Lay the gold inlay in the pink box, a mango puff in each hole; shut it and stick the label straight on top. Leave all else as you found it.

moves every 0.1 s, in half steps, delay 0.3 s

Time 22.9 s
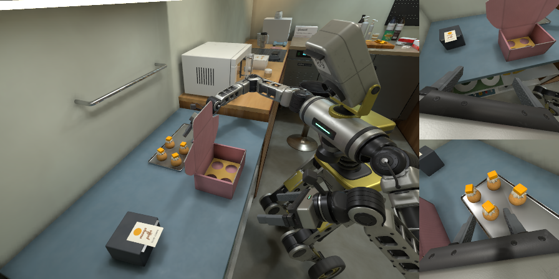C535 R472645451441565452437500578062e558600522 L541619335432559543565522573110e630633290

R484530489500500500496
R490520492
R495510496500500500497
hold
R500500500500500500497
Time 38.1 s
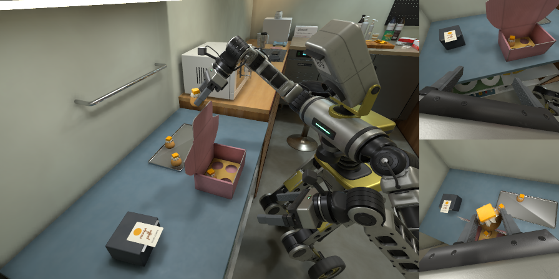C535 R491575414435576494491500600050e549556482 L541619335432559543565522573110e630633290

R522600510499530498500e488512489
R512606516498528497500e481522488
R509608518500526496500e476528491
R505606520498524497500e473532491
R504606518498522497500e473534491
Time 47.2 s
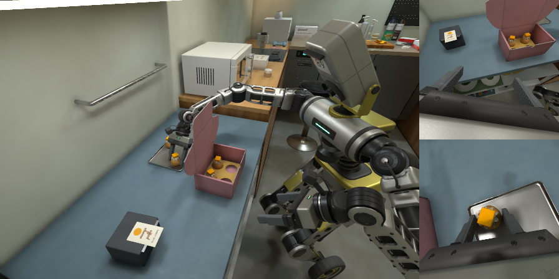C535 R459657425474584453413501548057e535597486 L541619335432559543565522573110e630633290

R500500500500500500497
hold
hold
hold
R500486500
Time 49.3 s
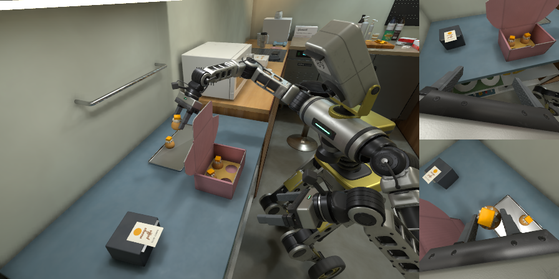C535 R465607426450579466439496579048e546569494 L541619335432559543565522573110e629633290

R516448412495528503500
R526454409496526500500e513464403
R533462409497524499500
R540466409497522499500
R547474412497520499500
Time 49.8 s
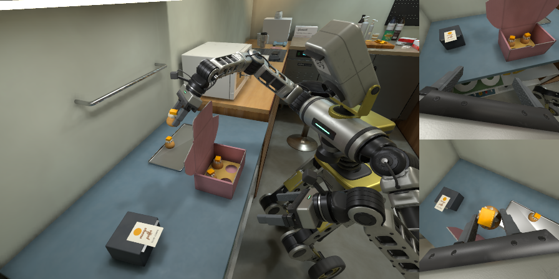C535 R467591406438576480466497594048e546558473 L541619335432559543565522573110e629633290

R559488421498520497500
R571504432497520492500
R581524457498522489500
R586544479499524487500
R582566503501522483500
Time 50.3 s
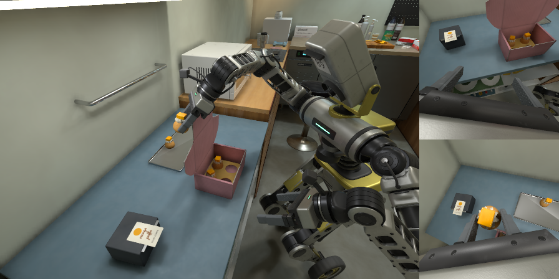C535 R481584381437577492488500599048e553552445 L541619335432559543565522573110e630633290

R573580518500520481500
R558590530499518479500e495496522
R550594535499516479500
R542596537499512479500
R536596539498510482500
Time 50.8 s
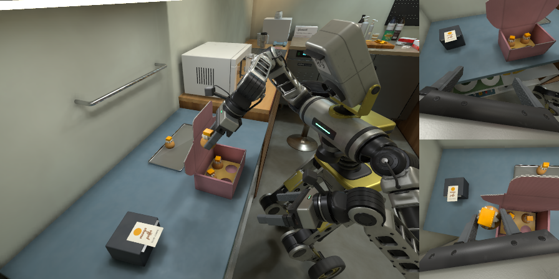C535 R500597379446584503506501600048e556550445 L541619335432559543565522573110e630633290

R531592539497508483500
R528584537498508485500
R520562528499506487500
R513540518499502491500
R505518508
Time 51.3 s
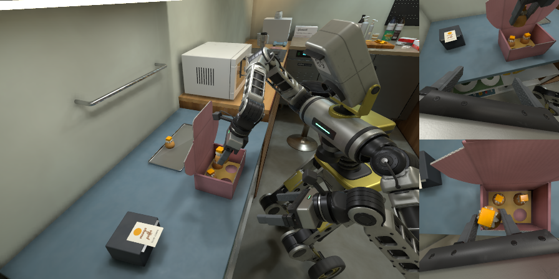C535 R511622389462592506517500599048e551553452 L541619335432559543565522573110e630633290

hold
hold
R500512500500502500500
R500528500
R502546499
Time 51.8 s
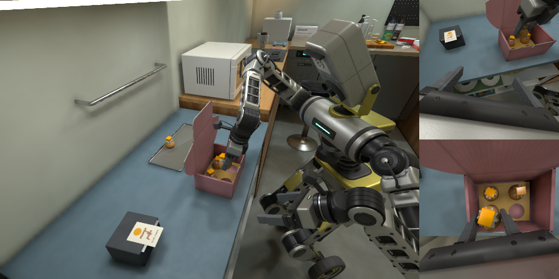C535 R514632393468595506520500598048e548555455 L541619335432559543565522573110e630633290

R500560500
R500568500
R500566500
R500556500
R500546500
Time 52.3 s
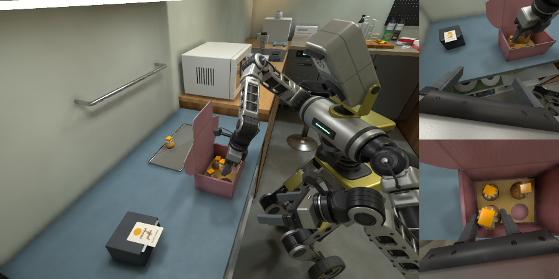C535 R514641393468595507520500598048e546559453 L541619335432559543565522573110e630633290

R500534500e488524496
R502522499e488522503
R500510500
R500502500500500500511
hold
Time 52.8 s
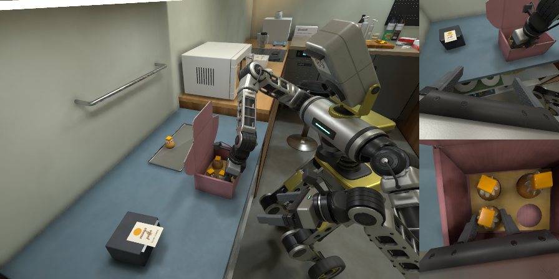C535 R514656393468595507520500598048e542567450 L541619335432559543565522573110e630633290

hold
hold
hold
hold
R500486500
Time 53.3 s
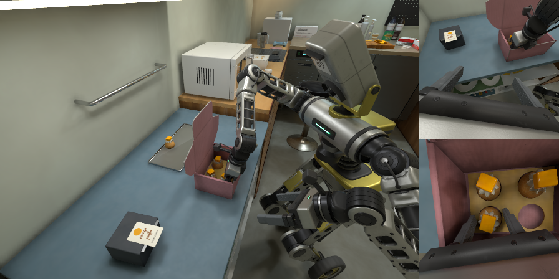C535 R514656393468595507520500598059e541567450 L541619335432559543565522573110e630633290

R500468500
R501440502
R501418502
R501404502
R502402503
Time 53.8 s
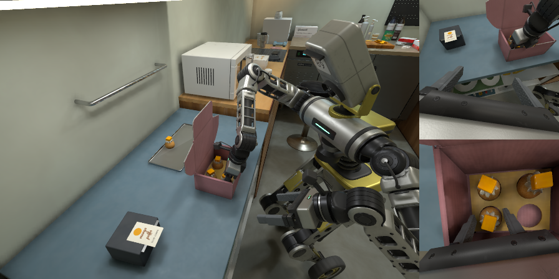C535 R514653393468595507520500598059e542565451 L541619335432559543565522573110e630633290

R509400511497496499500
R515400521496492500503
R523406537494486501500
R526414550494482501500
R527422563492480503500
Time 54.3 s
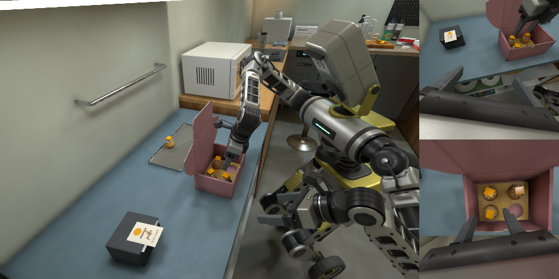C535 R515629394468595506519501598059e547556459 L541619335432559543565522573110e630633290

R525430574492478505500e539488608
R517442584493476507500
R508452592494476509500
R494462596495480510500
R481468599497482511500
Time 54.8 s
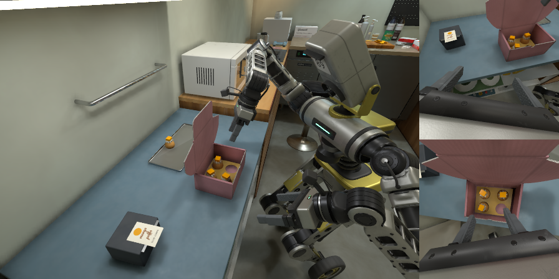C535 R522604411465593492500509600062e558550489 L541619335432559543565522573110e630633290

R463476596498484513500
R448482594501488513500e528550567
R432490584504492514500e519540545
R418494570507494515500e506530525
R405502547507498512500e488514500
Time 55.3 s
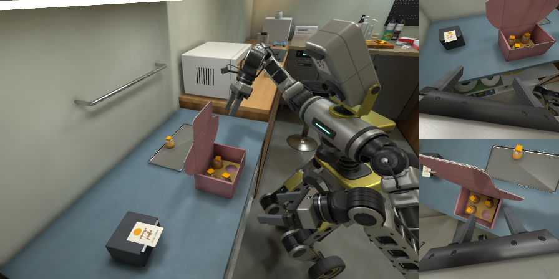C535 R518596434458589482482512598062e564560511 L541619335432559543565522573110e630633290

R396506527509500511500
R392510501508500509500
R394516481507500507500
R397522467504500507500
R403528457504500507500e447492429
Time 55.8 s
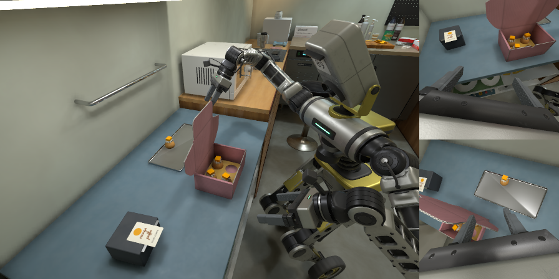C535 R493595450449584485477504597062e562566513 L541619335432559543565522573110e630633290

R406536450503500505500e445500423
R411542447502500503500e447510422
R419550449500498504500e452518426
R429550450500498504500e457526430
R449540459
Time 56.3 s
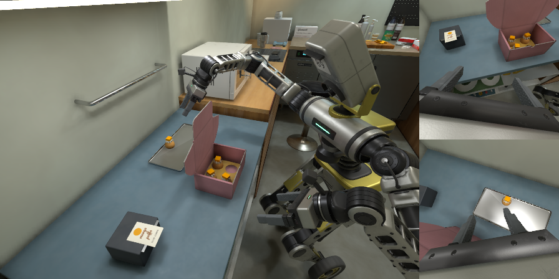C535 R467603441445583488477498597062e547566494 L541619335432559543565522573110e630633290

R469526472499500503500
R486510485
hold
R500502496
hold
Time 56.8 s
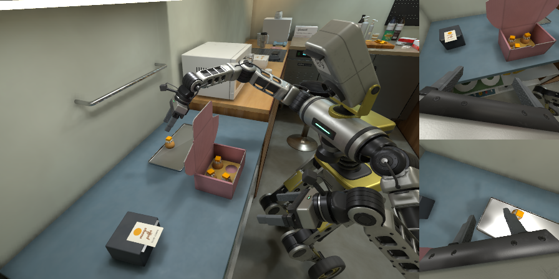C535 R453612432444582488476497597062e540571483 L541619335432559543565522573110e630633290

hold
hold
B500500495
B500500481
R499500503 B500500463
R500500504 L499500503 B500500449
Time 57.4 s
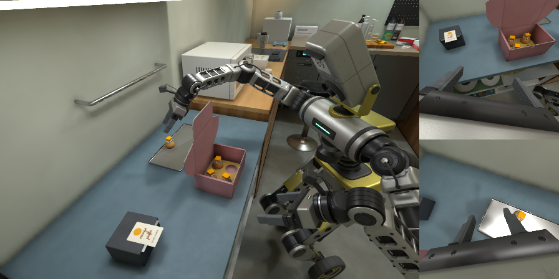C535 R452613431443581488476497597062e540571482 L541619335432559543565522573110e630633290

R500500504 B500500444
B500500448
B500500462
B500500481
R500500496
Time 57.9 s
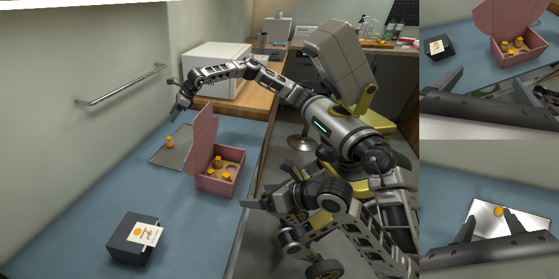C535 R457613460442581497492497600062e554571498 L530619351439559553576522561110e608633293

L501500497
R499500498
hold
hold
R495514496
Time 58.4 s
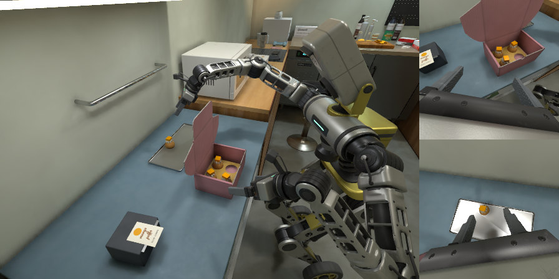C535 R460613468442581500496498600062e556571500 L527619356442559556579522558110e604633294

R490532492499498498500
R482560486500498496500
R476580480499496494500
R473592475497496492500
R476590477497496492500
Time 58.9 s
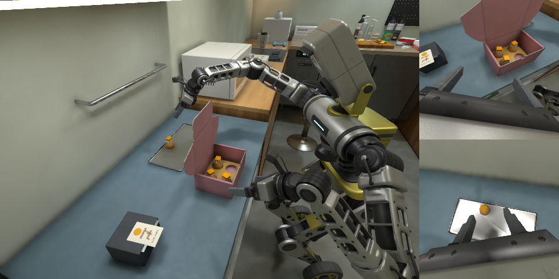C535 R458619467443582499496498600062e554574498 L527619356442559556579522558110e604633294

R484568482499496494500
R490544487
R496520493
hold
hold
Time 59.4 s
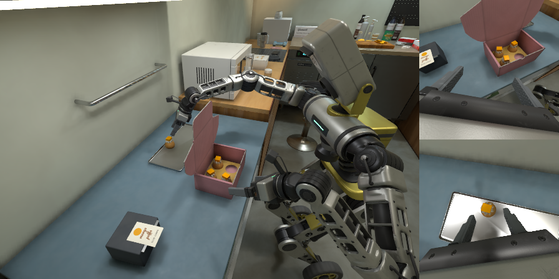C535 R452638462448586496492500600062e548585491 L527619356442559556579522558110e604633294

hold
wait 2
R494510499499500498500
R488526496
R482546494
R480556494500498500500
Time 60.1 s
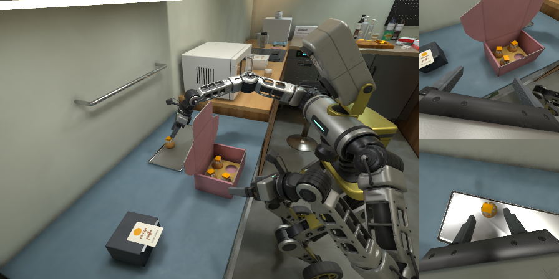C535 R452640461448585496492500600062e547586490 L527619356442559556579522558110e604633294

R481556495
R483548496500500500497
R486536497500500500496
R490524499
R496512500500500500497
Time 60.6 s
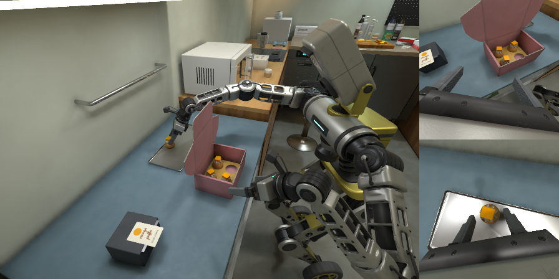C535 R447653460449586495491500600062e544597482 L527619356442559556579522558110e604633294

hold
R500500500500500500497
hold
R500500500500500500497
hold
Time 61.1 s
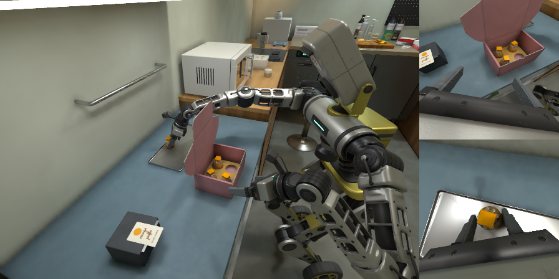C535 R446657460449586495491500600055e543600479 L527619356442559556579522558110e604633294

hold
hold
R500500500498500501497
R500500500498500501496
hold
hold
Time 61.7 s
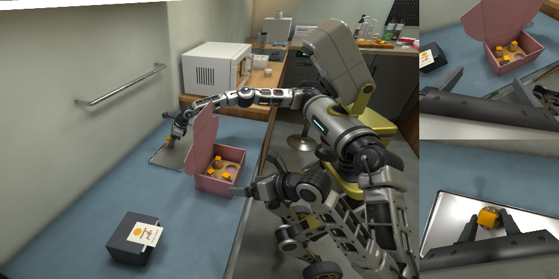C535 R446657460449586495491500600049e543600479 L527619356442559556579522558110e604633294

R500486500
R500470500
R497442499
R500422500
R504408500
R514404500502502499500
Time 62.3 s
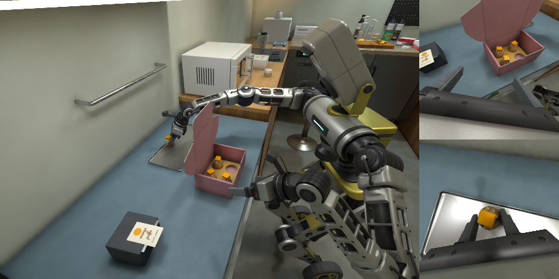C535 R446654460449586495491501600047e543598480 L527619356442559556579522558110e604633294

R532408499502504499500
R551414499502506499500
R568424500501506497500e539424558
R580432500500508496500
R588440497501510494500
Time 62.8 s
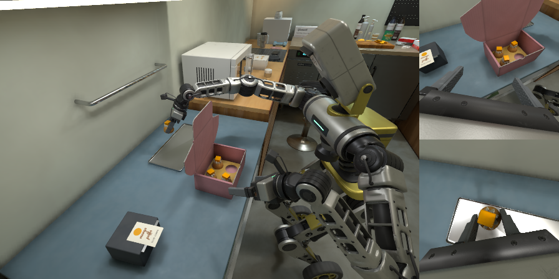C535 R450629459449586496493500600047e547581487 L527619356442559556579522558110e604633294

R591446495501510494500
R592448492500512493500
R594448491499512491500
R592448485498512489500
R593452480499514487500
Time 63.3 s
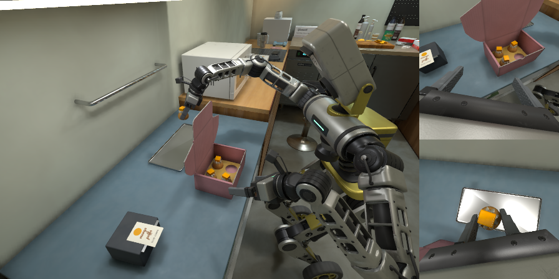C535 R473612459452588501501499600047e560565500 L527619356442559556579522558110e604633294

R593460471499514487500
R593470461500512488500e528462492
R588488448500510488500
R576506434500510488500
R557528422499510491500
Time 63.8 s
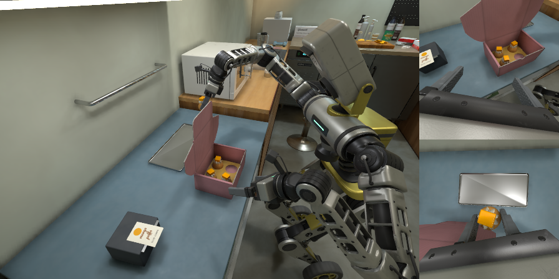C535 R497599454460592506513500599047e569555503 L527619356442559556579522558110e604633294

R543544417500508496500
R534558418500506496500
R528568424498504497500
R525576430498504497500e475506445
R524580436498504497500
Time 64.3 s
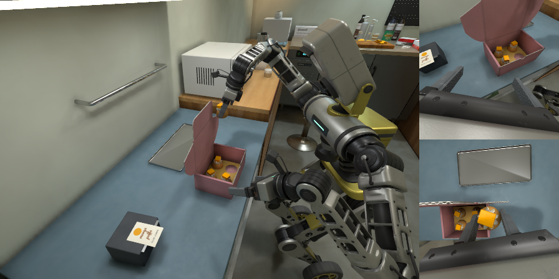C535 R513603437467594509521498598047e568551495 L527619356442559556579522558110e604633294

R519580443498504497500
R515578453497502495500
R510560468498502497500
R506536480
R503516489
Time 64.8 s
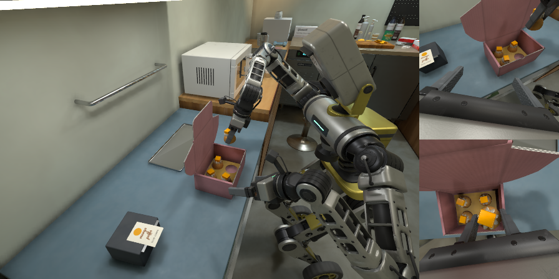C535 R520626418471595509526499597047e559555478 L527619356442559556579522558110e604633294

hold
R498500501497500499500
hold
hold
R502512499
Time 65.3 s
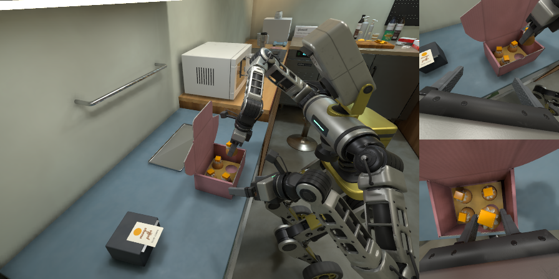C535 R522633414472596509526499596047e557557475 L527619356442559556579522558110e604633294

R504526500
R504546500
R502558499
R500566500
R500564500500498500500
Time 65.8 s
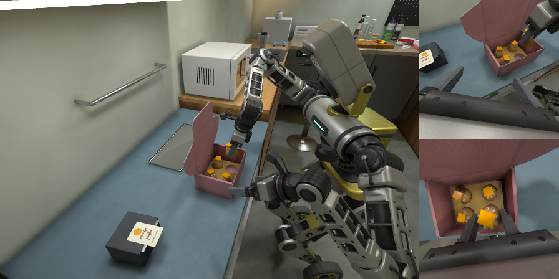C535 R522636414472596508526500596047e556559474 L527619356442559556579522558110e604633294

R500556500
R500546500e490514485
R500532500e494508487
R501522502
hold
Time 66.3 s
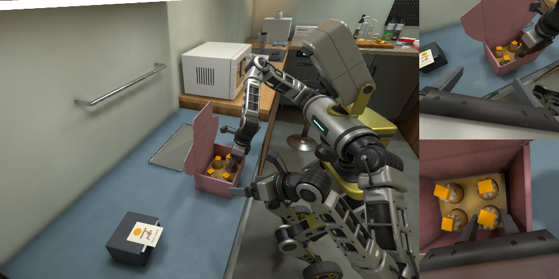C535 R522653414472596508526500597047e552565471 L527619356442559556579522558110e604633294

R500502500500500500512
hold
hold
hold
hold
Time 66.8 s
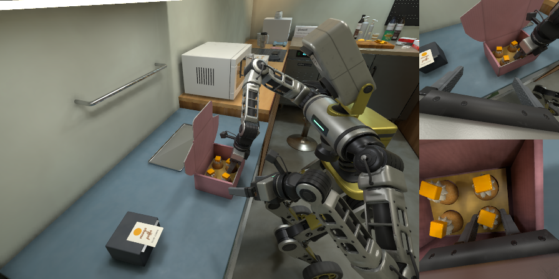C535 R522657414472596508526500597047e551566470 L527619356442559556579522558110e604633294

hold
hold
R500486500 L501498502504502495483
R500468500 L502498503509502492462
R500442500 L501498506511502488500
